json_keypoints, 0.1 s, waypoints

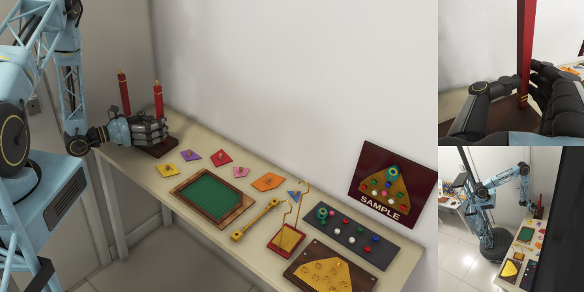R 680 -61 874, 63 -77 3, -77 -63 -8, 18, tips 0 9 162, 30 41 178, 0 50 179, -30 45 179. Camera -355 -544 1635, 77 19 -61, 25 -97 1
{"arm": {"points": [603.7, 31.7, 870.2, 694.3, -49.0, 875.2, 665.4, -72.9, 872.1], "thumb": [0.0, 8.7, 162.1], "index": [30.3, 41.4, 178.4], "middle": [0.0, 49.8, 179.1], "ring": [-30.3, 45.5, 179.0]}}

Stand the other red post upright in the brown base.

{"arm": {"points": [603.4, 31.6, 858.6, 688.5, -53.7, 862.3, 671.3, -67.9, 860.6], "thumb": [0.0, 14.2, 157.7], "index": [30.3, 31.7, 176.5], "middle": [0.0, 48.9, 179.1], "ring": [-30.3, 39.5, 178.4]}}
